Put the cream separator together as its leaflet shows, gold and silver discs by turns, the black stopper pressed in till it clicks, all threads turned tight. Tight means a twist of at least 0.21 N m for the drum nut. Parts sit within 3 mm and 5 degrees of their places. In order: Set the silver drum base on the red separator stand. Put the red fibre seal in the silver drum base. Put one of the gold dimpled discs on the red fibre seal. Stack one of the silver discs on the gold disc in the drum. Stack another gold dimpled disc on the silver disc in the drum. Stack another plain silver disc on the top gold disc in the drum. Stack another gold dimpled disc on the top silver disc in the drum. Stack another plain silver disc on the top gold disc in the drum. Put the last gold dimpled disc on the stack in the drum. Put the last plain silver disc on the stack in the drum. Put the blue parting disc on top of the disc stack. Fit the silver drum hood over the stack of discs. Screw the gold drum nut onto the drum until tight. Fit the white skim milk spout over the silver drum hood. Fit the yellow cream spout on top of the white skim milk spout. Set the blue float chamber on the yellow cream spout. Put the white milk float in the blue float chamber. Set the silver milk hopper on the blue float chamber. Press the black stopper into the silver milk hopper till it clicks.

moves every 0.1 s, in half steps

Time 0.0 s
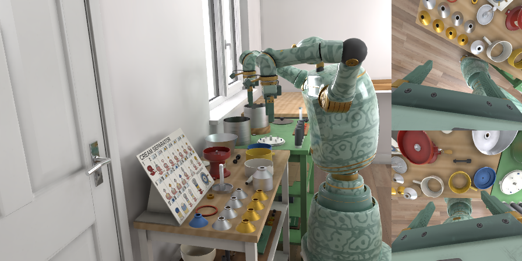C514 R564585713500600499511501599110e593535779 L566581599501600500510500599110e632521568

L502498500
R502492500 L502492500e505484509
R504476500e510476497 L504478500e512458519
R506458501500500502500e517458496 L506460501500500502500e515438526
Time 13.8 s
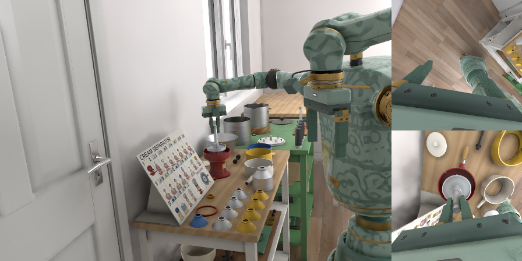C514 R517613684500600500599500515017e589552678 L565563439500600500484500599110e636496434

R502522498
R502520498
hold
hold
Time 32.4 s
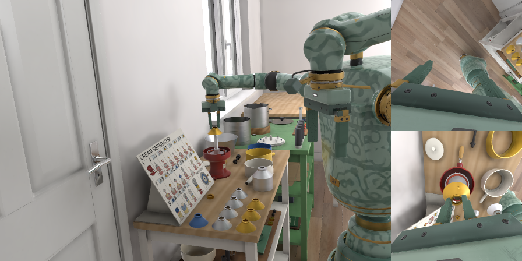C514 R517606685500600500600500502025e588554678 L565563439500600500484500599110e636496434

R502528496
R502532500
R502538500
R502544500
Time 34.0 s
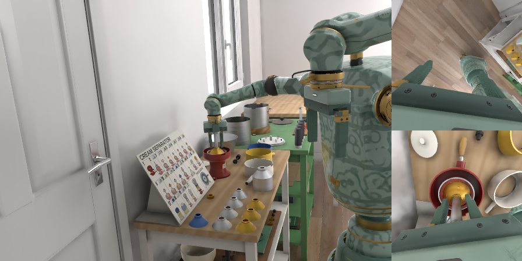C514 R517630684500600500600500503042e587559677 L565563439500600500484500599110e636496434

hold
hold
R500498500
R500486500
R500468500
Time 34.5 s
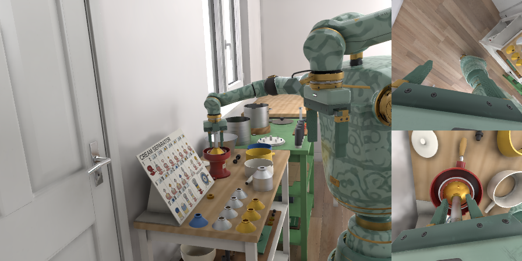C514 R517629684500600500600500503042e587559677 L565563439500600500484500599110e636496434

R500440500
R500416500
R502408498
R503416492
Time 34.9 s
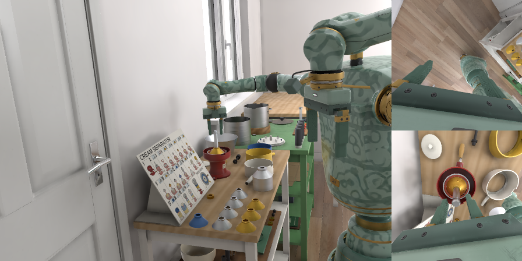C514 R517612684500600500600500503042e589556678 L565563439500600500484500599110e636496434

R506442481
R509476467
R515512447
R519538430
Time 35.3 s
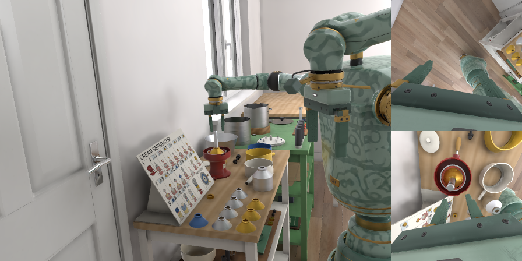C514 R519608677500600500600500503042e591555679 L565563439500600500484500599110e636496434

R522552420
R525556414
R525558412
R525560412
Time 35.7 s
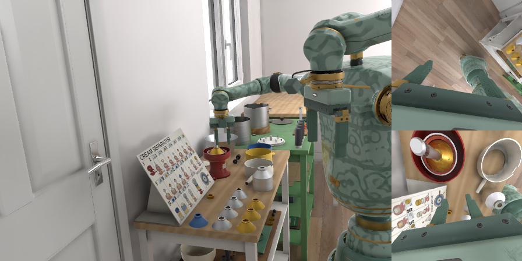C514 R524621657500600501600500503042e592556679 L565563439500600500484500599110e636496434

R525560414
R525560414
R525560412e469512487
R525558412
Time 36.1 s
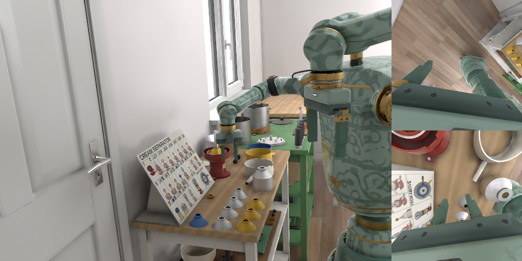C514 R529634638500600501600500503042e588560677 L565563439500600500484500599110e636496434

R523556414
R525558416
R522554422
R519548434
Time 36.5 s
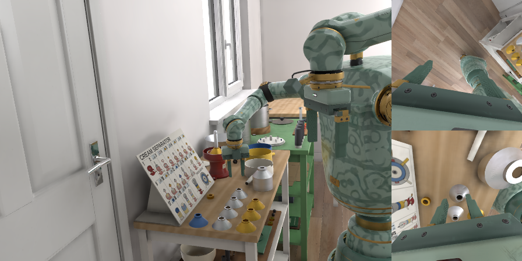C514 R534646621500600500600500503042e579565672 L565563439500600500484500599110e636496434

R510540459
R506532484
R502518498
hold
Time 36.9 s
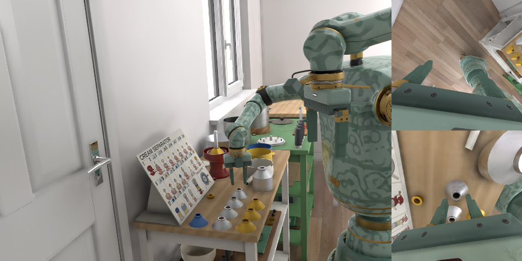C514 R535652618500600500600500503042e576569670 L565563439500600500484500599110e636496434

R500500500
hold
R500502500
R500512500
R500524500
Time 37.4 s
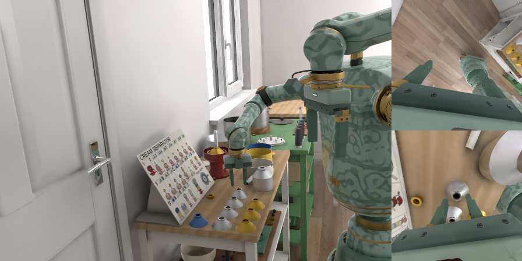C514 R534654617500600500600500503042e575570669 L565563439500600500484500599110e636496434

R500530500
R500528500
R500516500
R500506500
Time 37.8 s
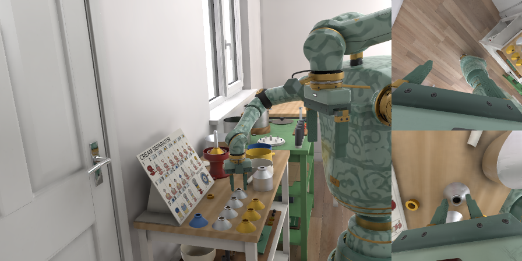C514 R534659617500600500600500503042e575572668 L565563439500600500484500599110e636496434

hold
hold
R500498500500500500460
R500498500500500500460
R500498500500500500460
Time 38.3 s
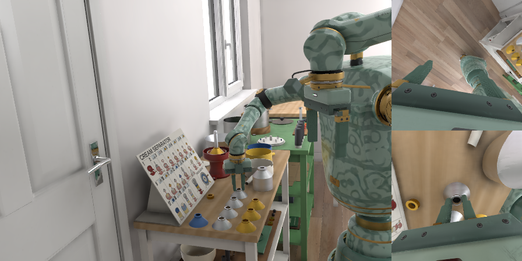C514 R534659617500600500600500503025e574572668 L565563439500600500484500599110e636496434

R500500500500500500490
R500498500500500500490
R500484502500500502490
R499466510
R493446533
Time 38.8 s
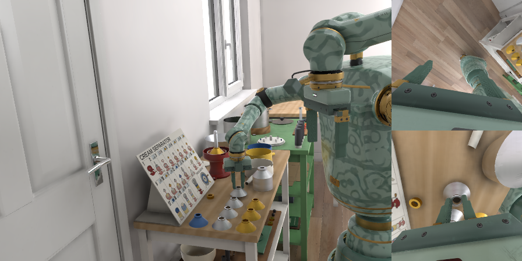C514 R534656618499600500600501503025e576571669 L565563439500600500484500599110e636496434

R486432557
R482422573500500498500
R480418576
R480418578
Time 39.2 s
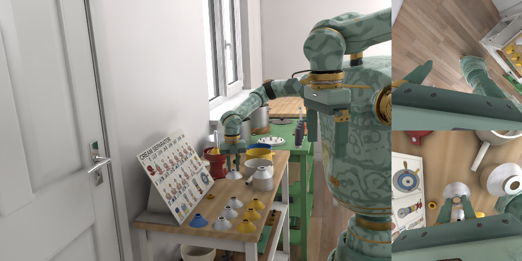C514 R530640632499600500600501503025e584562675 L565563439500600500484500599110e636496434

R478418578
R480418578
R480418576
R478418576502500500500
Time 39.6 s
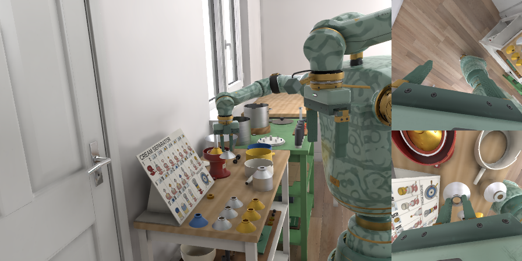C514 R526622649500600499600500503025e591557679 L565563439500600501484500599110e636496434

R478418578
R478420580
R477424584
R477436590
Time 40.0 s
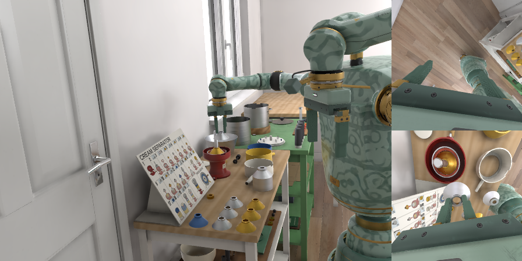C514 R522605666499600499600501503025e593554679 L565563439500600500484500599110e636496434

R474454594
R477488582
R481518562
R490534535
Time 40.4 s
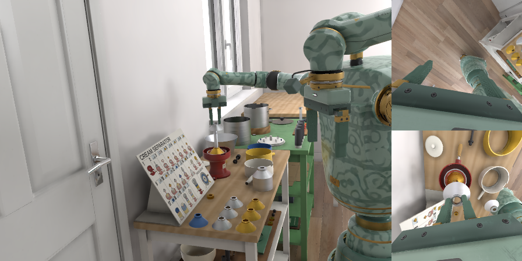C514 R517601683500600499600500503025e589554678 L565563439500600500484500599110e636496434

R497536512
R500524502
hold
hold
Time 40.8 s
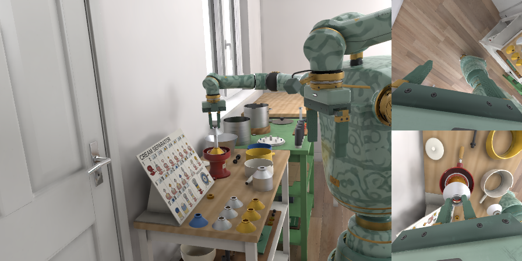C514 R517606684500600500600500503025e589555678 L565563439500600500484500599110e636496434

hold
R500508500
R500518500
R500524500
R500528500
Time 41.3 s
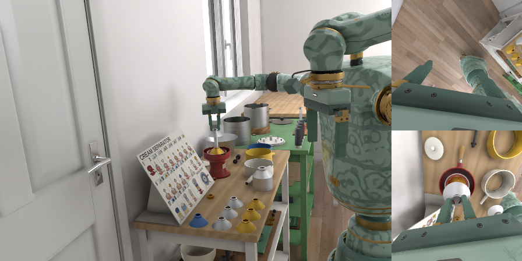C514 R517609685500600500600500503025e589555678 L565563439500600500484500599110e636496434

R500536500
R502542500
R502544500
R500544500
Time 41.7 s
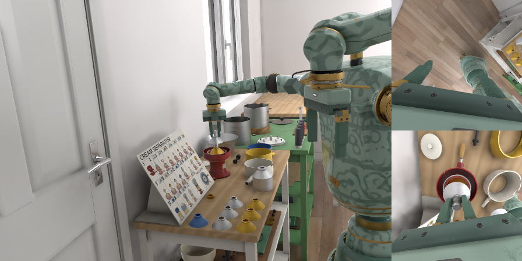C514 R517618685500600500600500503025e588557678 L565563439500600500484500599110e636496434

R500544500
R502542500
R502536498
R502528500
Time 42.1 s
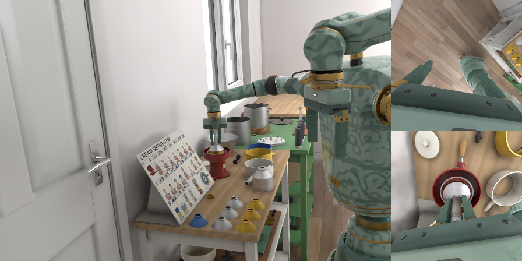C514 R517626685500600501600500503025e588559677 L565563439500600500484500599110e636496434

R500514500
hold
hold
hold
R500500500500500500517
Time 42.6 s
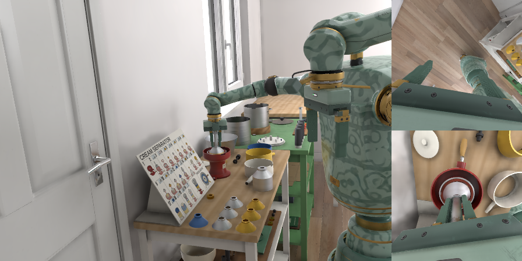C514 R517629685500600501600500503025e587560677 L565563439500600500484500599110e636496434

hold
hold
hold
R502492500
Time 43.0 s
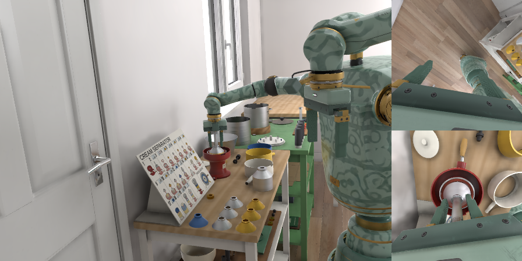C514 R517629684500600501600500503042e587560677 L565563439500600500484500599110e636496434

R502478500
R500452500
R500424500
R502412498
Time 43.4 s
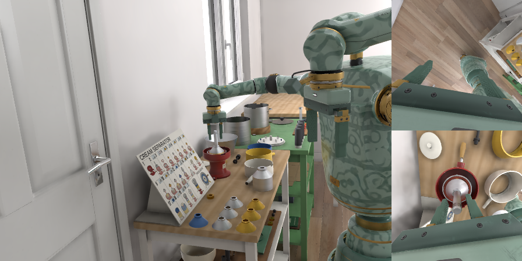C514 R517617684499600500600501503042e589557678 L565563439500600500484500599110e636496434

R503412494
R506436483
R511470467
R518504446
